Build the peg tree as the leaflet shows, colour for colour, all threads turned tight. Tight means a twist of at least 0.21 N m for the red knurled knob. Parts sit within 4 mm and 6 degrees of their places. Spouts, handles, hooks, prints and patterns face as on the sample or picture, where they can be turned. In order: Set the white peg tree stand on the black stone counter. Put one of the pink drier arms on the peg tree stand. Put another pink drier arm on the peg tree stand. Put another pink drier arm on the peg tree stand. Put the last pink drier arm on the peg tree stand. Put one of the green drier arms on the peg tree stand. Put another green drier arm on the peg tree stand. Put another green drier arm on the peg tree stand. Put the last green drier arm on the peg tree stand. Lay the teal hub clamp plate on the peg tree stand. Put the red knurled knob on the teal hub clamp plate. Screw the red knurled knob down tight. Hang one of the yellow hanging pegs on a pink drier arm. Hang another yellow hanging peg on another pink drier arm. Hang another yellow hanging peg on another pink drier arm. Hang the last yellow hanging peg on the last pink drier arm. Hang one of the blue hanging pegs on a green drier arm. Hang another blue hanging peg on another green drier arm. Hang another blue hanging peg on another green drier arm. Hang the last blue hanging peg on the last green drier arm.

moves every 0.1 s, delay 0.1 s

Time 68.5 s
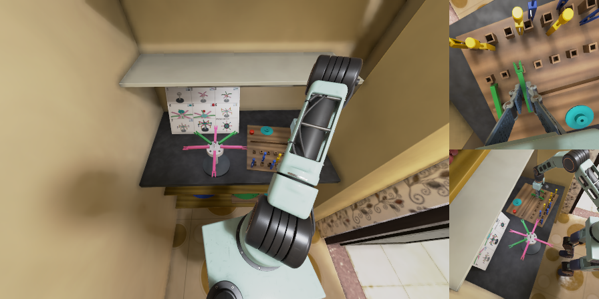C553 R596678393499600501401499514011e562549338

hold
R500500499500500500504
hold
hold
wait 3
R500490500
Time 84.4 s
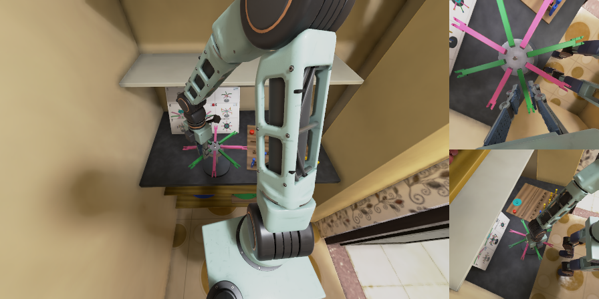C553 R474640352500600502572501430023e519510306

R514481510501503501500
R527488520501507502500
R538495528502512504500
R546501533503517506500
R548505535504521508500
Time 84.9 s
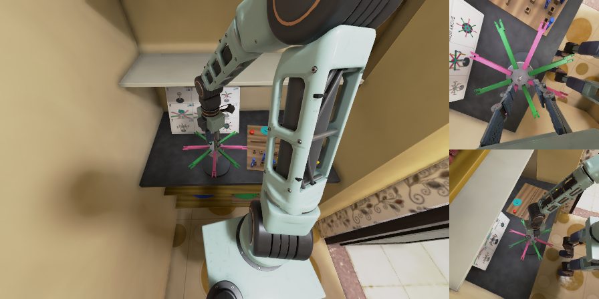C553 R490635364495600506558508419048e527508302

R548509535504523509500
R547512535504523509500
R546514535504522509500
R545516535503522509500
R546518536502523510500
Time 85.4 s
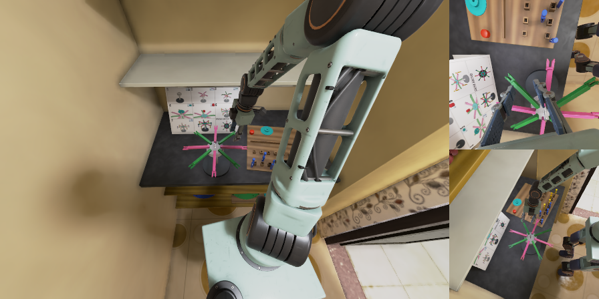C553 R515641384481597517517520403048e541514310

R544520535501522510500
R543522534501521511500
R542523534501521511500
R542524534500522512500
R542525535500521512500
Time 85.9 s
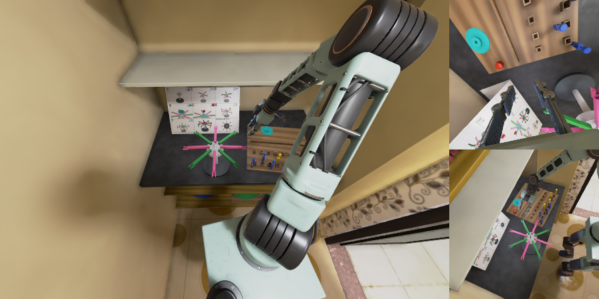C553 R536652402471592525477519405048e557525319

R542525535499521512500
R541524535499520513500
R539524535499519513500
R539523535498517512500
R534518534499512508500
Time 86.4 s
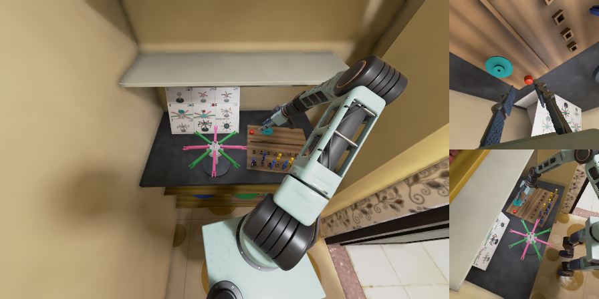C553 R561666423459584536438503421048e578553330

R528514531500507504500
R516511521500503502500
R507510511
R502506504
hold
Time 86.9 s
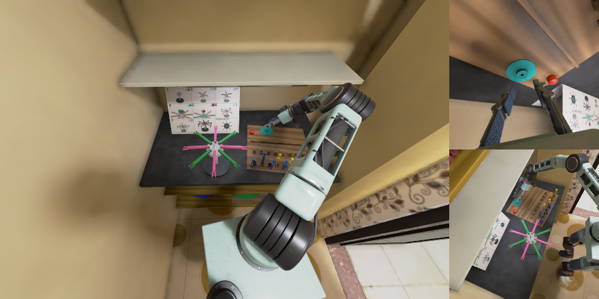C553 R570672433457582538433499426048e580567335

hold
hold
R500505499
R500511498500501499500
R500514498
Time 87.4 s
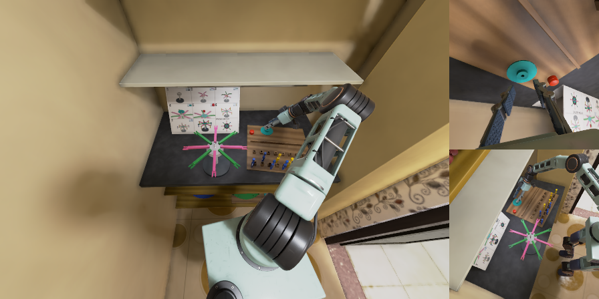C553 R570673433458582538433500426048e580567335

R499513499
R500511500
R500509500
R500506500
R500503500
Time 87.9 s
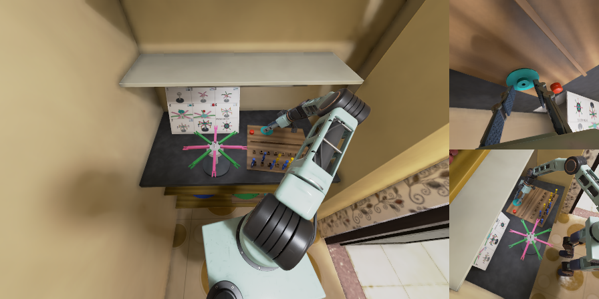C553 R570679432459583538432500426048e580571336

R500502500
R500501500499500500478
hold
hold
hold
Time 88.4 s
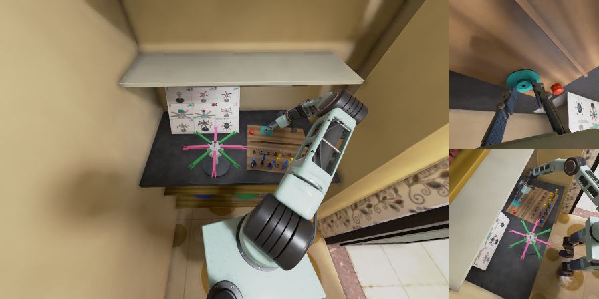C553 R570680432459583538432500426033e580572337

hold
hold
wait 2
R498492498
R495483495
R487475487500498499500
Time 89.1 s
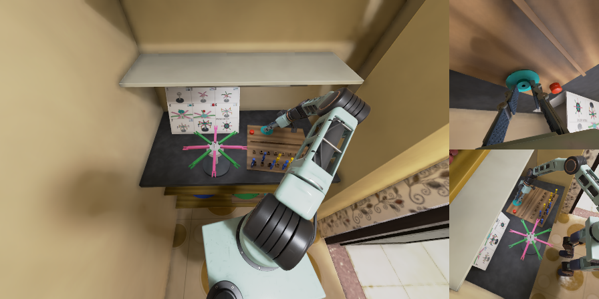C553 R569678432459583538432500426031e580571336

R477472478500497500500
R470468471500495500500e492455484
R466466468499492500500e489456483
R464466467498490500500
R464466466498490500500
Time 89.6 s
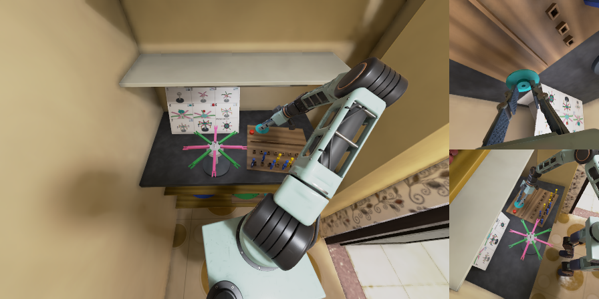C553 R553660416456584533441501419031e576545326

R463466466499490500500
R463467466499490501500
R462467466499490501500
R462468466499490501500
R460468466500490501500
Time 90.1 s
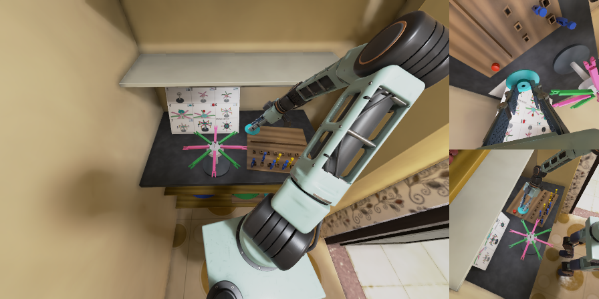C553 R535644399452584525454501411031e570529316

R459469467500490502500
R459471467499490502500
R457473467499490502500
R455476468500491502500
R453480469500491502500
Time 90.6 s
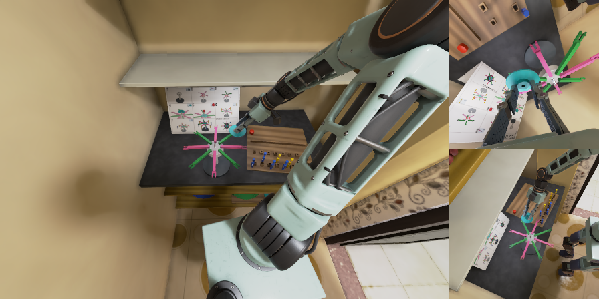C553 R510627378447583516472501404031e556513300

R453486471500491502500
R454493474500492502500
R464502480500495501500
R477510486500498501500
R488516493
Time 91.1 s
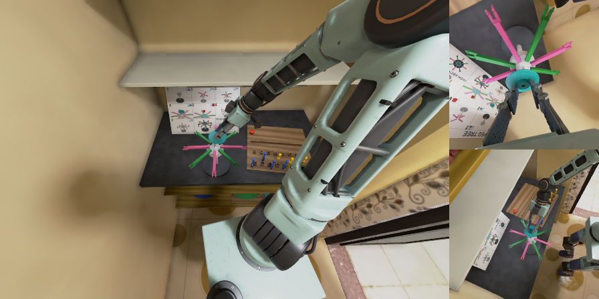C553 R490625366445583510483501401031e549509296

R496518498
R500512501
hold
hold
hold
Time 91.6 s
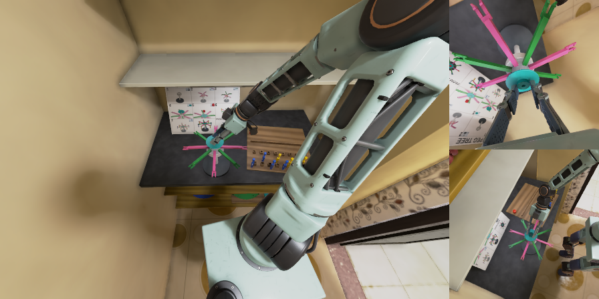C553 R488631365444582510483500401031e551511301

R499505501500500499500
R498509502500500498500
R498510501
R500509500
R501509500
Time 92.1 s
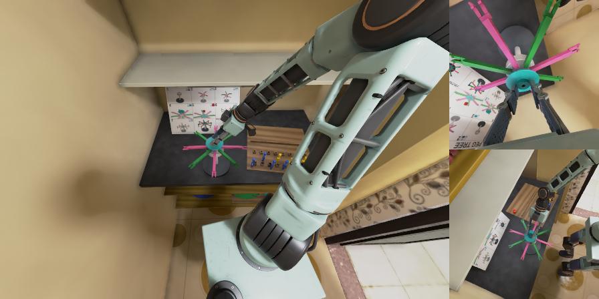C553 R488635365445583510483501401031e552513304

R500509500
R500509500
R500508500
R500505500
hold
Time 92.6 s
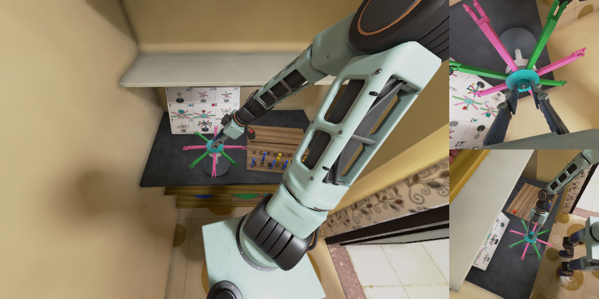C553 R488639365445583510483501401031e554515307

hold
R500500500500500500517
hold
hold
hold
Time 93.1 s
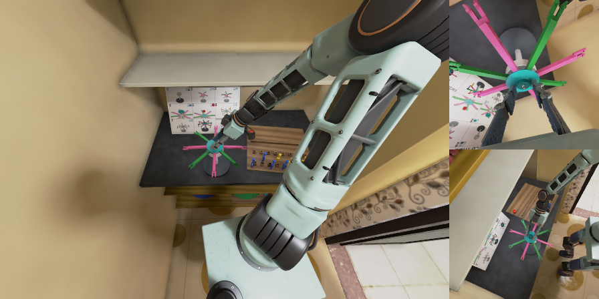C553 R488639365445583510483501401046e554515307

hold
hold
R500489500
R501479501
R507476503
R516481507500501500500
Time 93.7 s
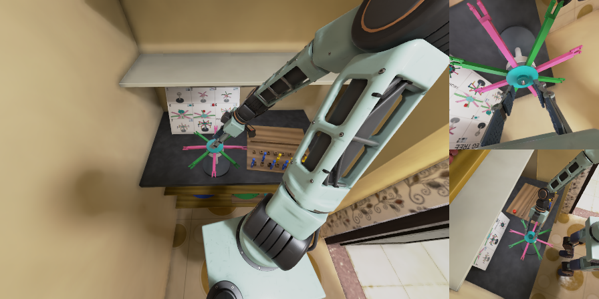C553 R488634365445583510483501401048e552513304

R531492514500504500500
R544503521499506500500
R549514526499508501500
R548521530500509500500
R544526535500509500500
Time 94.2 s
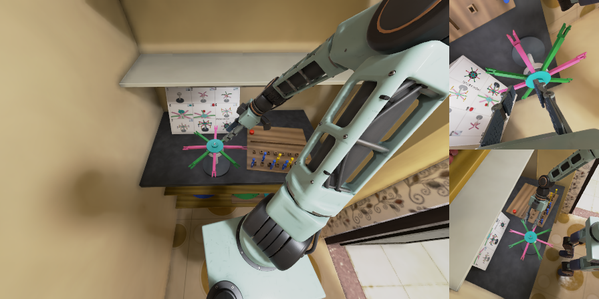C553 R506632374446583514475500403048e557514302

R539529538500509500500
R536532540501510500500
R532532540501509499500
R530533542501509499500
R528534543501509500500
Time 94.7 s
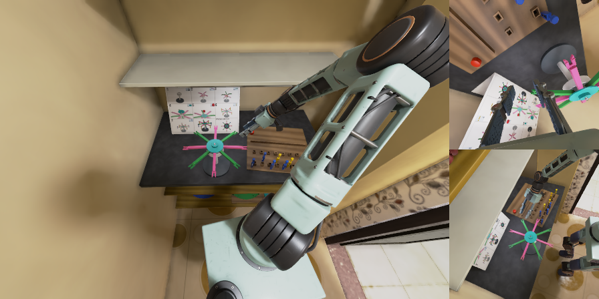C553 R527648395448582523459500409048e570530317

R528534544501507500500
R527532544501505500500e504540529
R524528542
R519522537501501499500
R512515525
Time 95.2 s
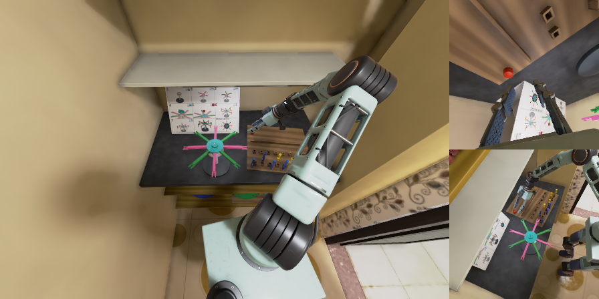C553 R542665419450582528450499414048e574551332

R504509514
R501505506
hold
hold
hold
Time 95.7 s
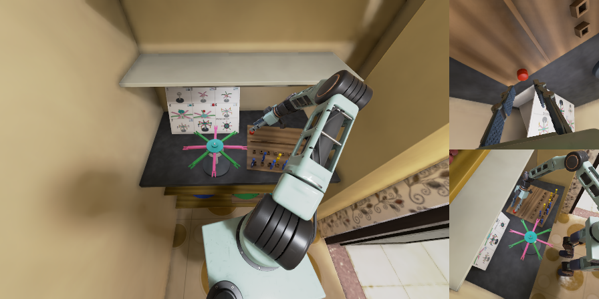C553 R546670426451582529449500414048e573560337

hold
R499506500
R499514499
R499518499
R500517500
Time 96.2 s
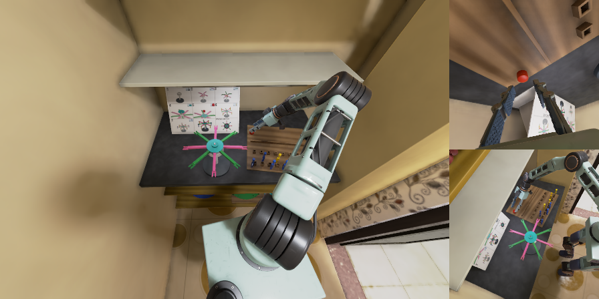C553 R545673426451582529449500414048e574561337

R500514500500500499500
R500510500
R500507500
R500504500
hold
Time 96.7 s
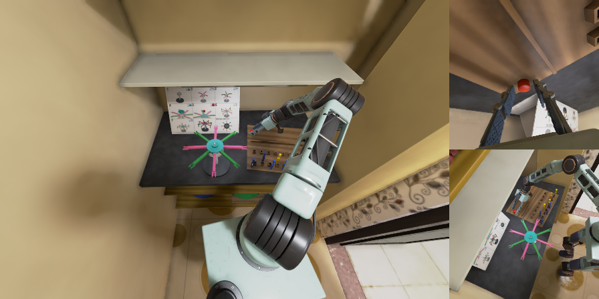C553 R545680426451582529449501414048e574566339

hold
R500500500500500500477
hold
hold
hold
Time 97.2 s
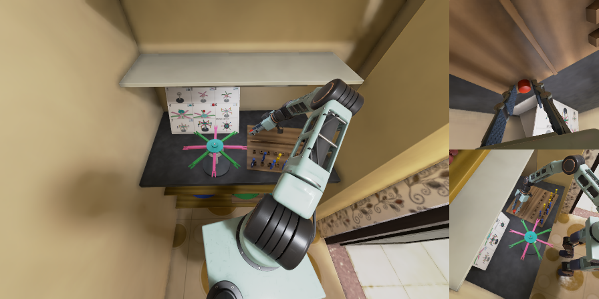C553 R545680426452582529449501414034e574566339

hold
hold
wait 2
R500490500
R499479498
R496473493
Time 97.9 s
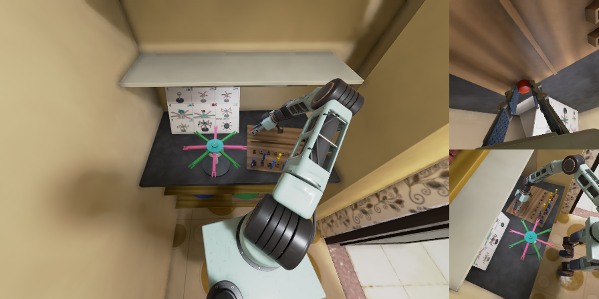C553 R545679426451582529449501414030e574565338

R492472485
R486469474500500501500
R480464465
R476461459500497500500
R476461459499493499500
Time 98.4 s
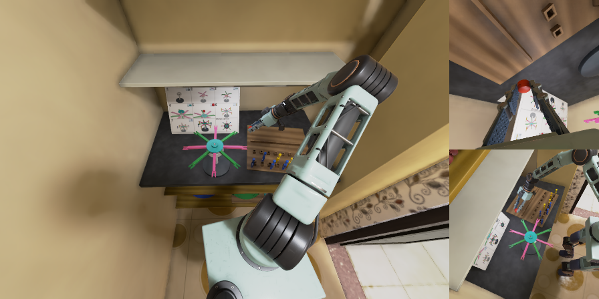C553 R539662415452582530449502414030e574546329

R475461459498485497500
R475461459498478495500
R473462460498474496500
R472463460497473497500
R470464461497473499500
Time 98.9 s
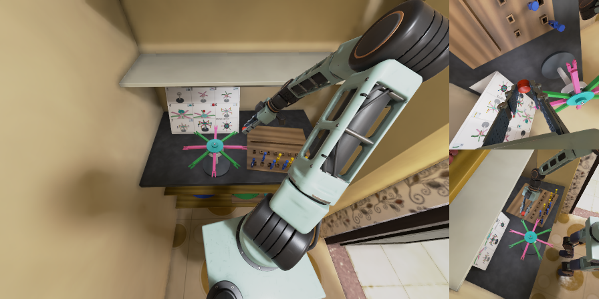C553 R526641392451586515476503403030e565525315

R467466462498473500500
R462468464498473501500
R456472468498473503500
R451482476498474504500
R448492483498476505500
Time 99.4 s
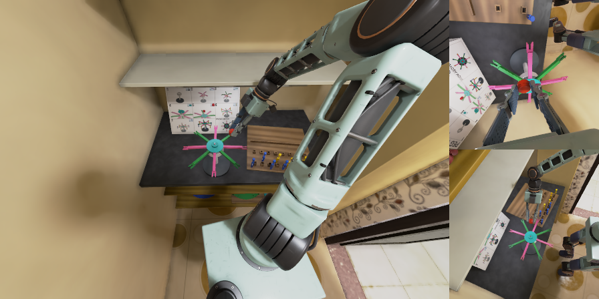C553 R506624372451587488525501403030e555516308

R455502488498482504500
R467509492499490503500
R483514496500496502500
R494517499
R499512500500500501500e499504506
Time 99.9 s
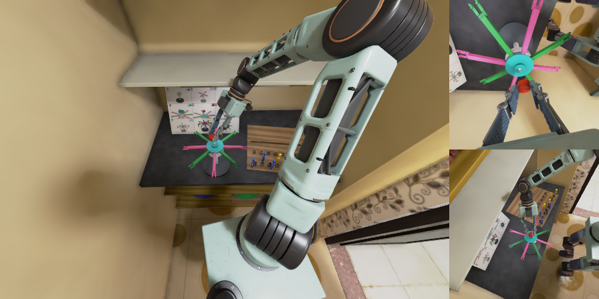C553 R486627365452583472551501414030e552522319

hold
R501500500
hold
hold
R501502501
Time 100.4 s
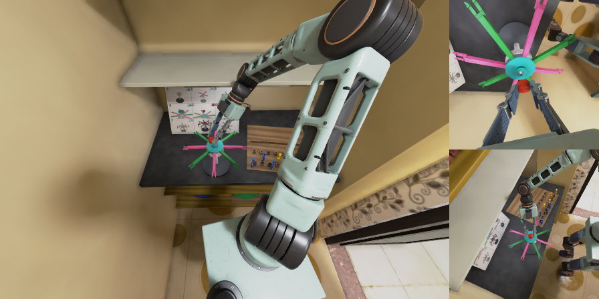C553 R486629365452583472551501414030e551522319

R503503501
R504504502499500501500
R504504502
R503505502499500502500
R503504502
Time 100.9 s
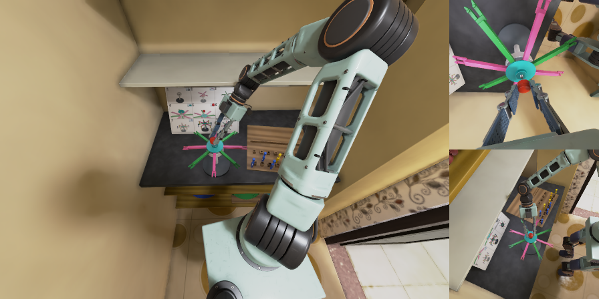C553 R488631366451582471551501414030e552524320

R504504502
R503504502
R502504501
R501504501
R500505500
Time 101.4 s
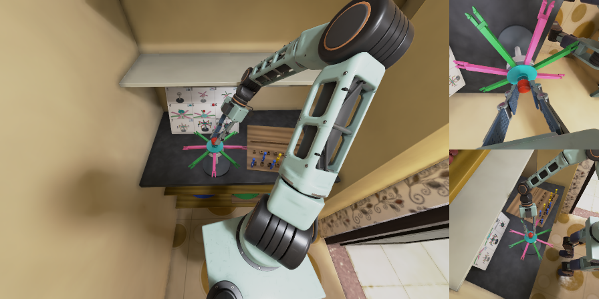C553 R489633367450582471551501414030e554525322

R500506500
R500505500
R500499500
hold
hold
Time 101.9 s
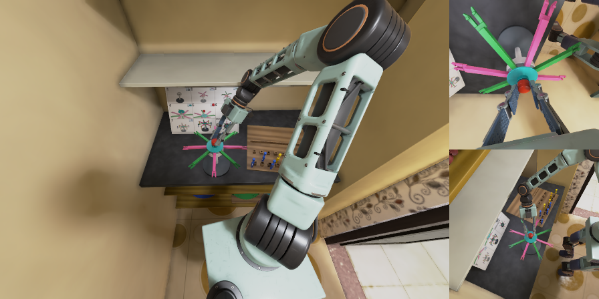C553 R489634367450582471551501414030e554526323

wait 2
R500500500
hold
R501500499500506500500
R501500499500514500500
R501499498500518501500
R501499498500519501500
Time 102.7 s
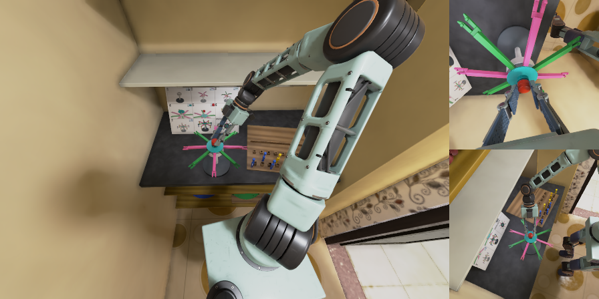C553 R489634367446581478539501408030e555524320

R500500498500518500500
R500500498500517500514
R500500499500512500500
hold
R500500500
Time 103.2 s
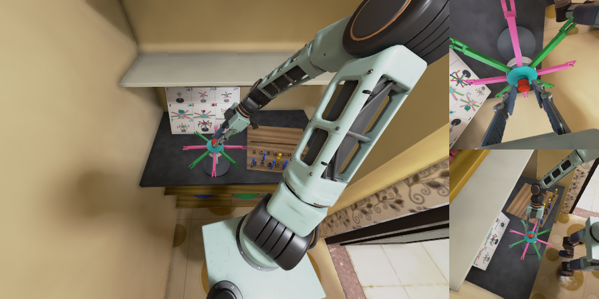C553 R489634366442581494512501401044e555518311

hold
R500500500500500497500
R499500500501500494500
R498500500501500489500
R498499500501500485500
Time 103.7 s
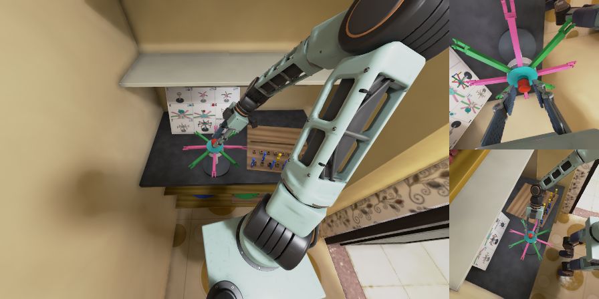C553 R489634366447585495512501401044e553517310

R497499500502500483500
R497499500502500482500
R497500500502500482500
R497500500502500482500
R497500500502500483500
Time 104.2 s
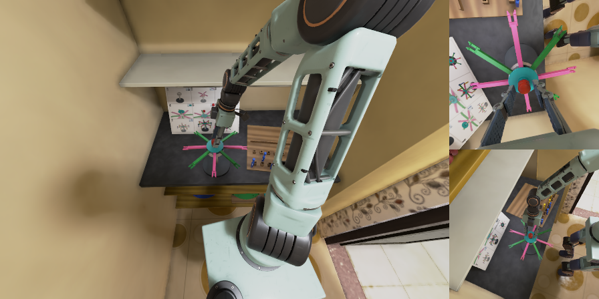C553 R487634365480598498512500401044e532510306

R497499501502501484500
R498500501502501488500
R498500501502500492500
R500500500501500496500
R500500500
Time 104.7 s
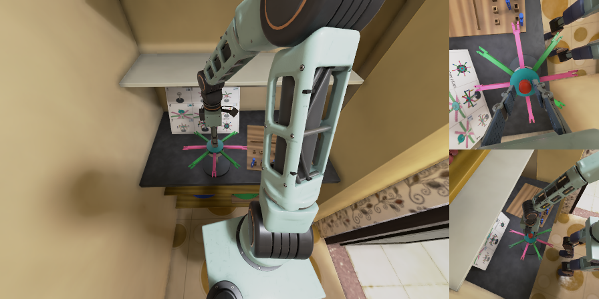C553 R486634366499600501511501401044e524510306

hold
hold
R500501499499478499500
R500501499499456499500
R500500500500449500500
R500500500500449500500
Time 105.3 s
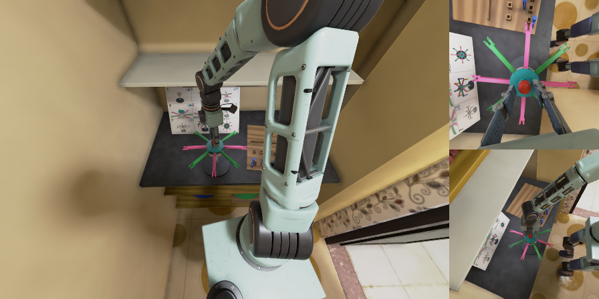C553 R486635365500600501543501410044e525511307

R500500500500448500500
R500500500500449500500
R500500500500448500500
R500501500500451500500
R500501500500470500500
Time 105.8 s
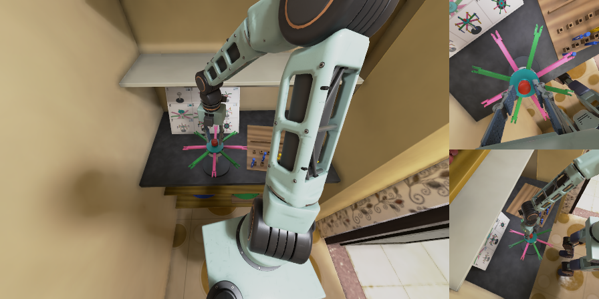C553 R486634366499600501599501485044e531512310

R500500500500489500500
hold
R500500500500500500500
hold
R500500500500500500482
R500501499
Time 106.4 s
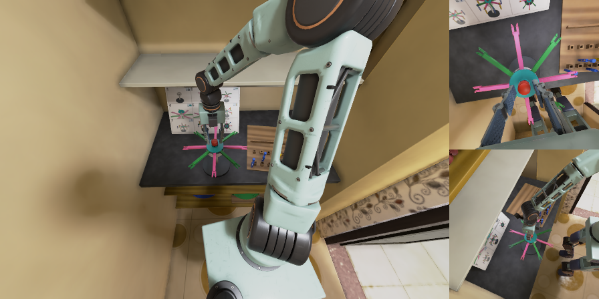C553 R486634366499600501599501512044e533513311

R500502499
R500502499
hold
hold
R500502499499523500500
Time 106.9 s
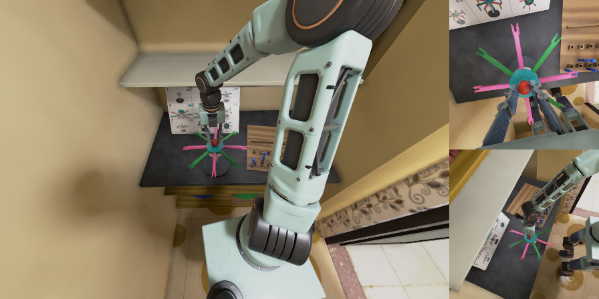C553 R486635366499600501599501512030e533513311

R500502499499547500500
R500502499500556500500
R500502499500556500500
R500502499500556500500
R499501499500557500500
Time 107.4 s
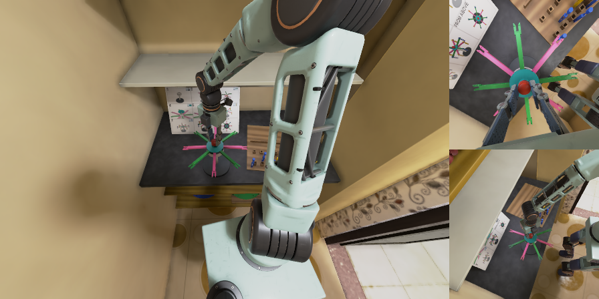C553 R486635366499600501574501433030e528512309

R499501500500557500500
R499501500500557501500
R499501500500556501500
R499501500500556500500
R499501501501557500500
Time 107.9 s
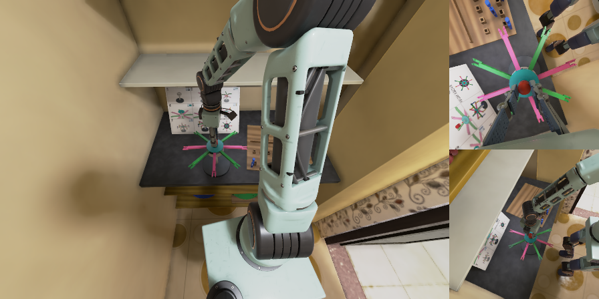C553 R486635365499600500479500402030e521510306

R499501501501557500500
R499501501501556500500
R499501501501556500500
R500501502501556500500
R500501502501556500500
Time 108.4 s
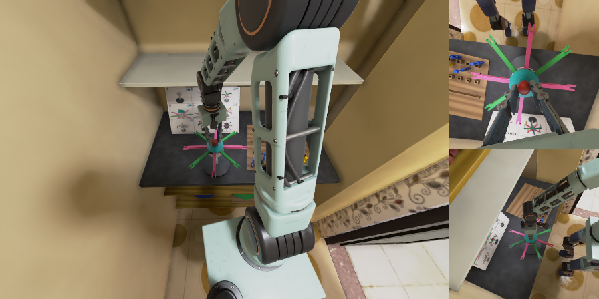C553 R486635365499600500405499470030e516510304

R500501502501557500500
R500501502501556500500
R501501502501556500500
R501501502501556500500
R501501502501557500500
